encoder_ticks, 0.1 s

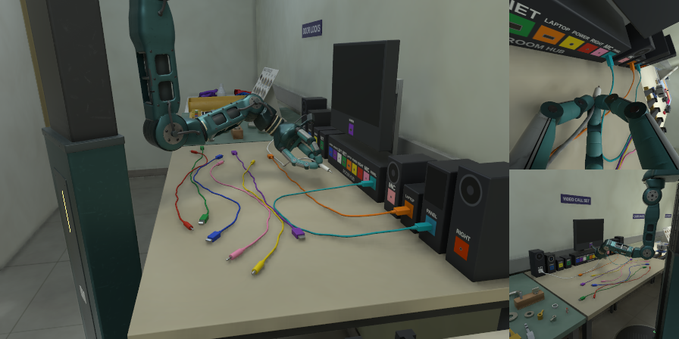R joints 1 -7 110 -32 -63 132, 415 -187 918, 7 -88 -48, -87 -28 40, 1, tips 0 -9 153, 8 5 153, -6 4 152. Torso joints 735. Base. Camera -306 -850 1210, 58 75 -30, 79 -62 -3
2059,1973,3302,1679,1332,3547,1,0,-9,153,8,5,153,-6,4,152,735,0,0,2048

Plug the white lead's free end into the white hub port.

2066,1932,3339,1739,1402,3439,0,0,-2,150,-1,-1,147,2,-1,147,735,0,0,2048
